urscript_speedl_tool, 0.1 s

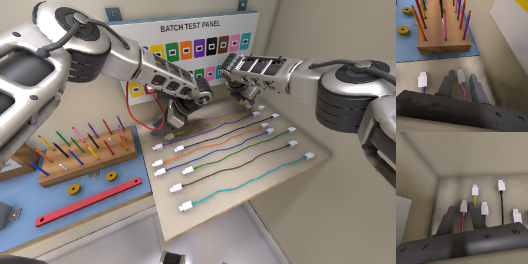R 202 352 524, 48 79 38, 62 0 -79, 32. L -148 375 385, -74 67 -5, -6 0 100, 34. Base. Head 9 46. Camera 396, 0 71 70, 100 0 0

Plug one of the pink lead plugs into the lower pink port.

speedl(in_tool([-0.016, -0.005, 0.004, 0.00, 0.00, 0.00]), a=5) # right
rq_move(181) # right
speedl(in_tool([-0.015, -0.004, 0.008, 0.00, 0.00, 0.00]), a=5) # left
rq_move(177) # left
set_base([0.000, 0.000, 0.00])
set_head([0.00, 0.00])
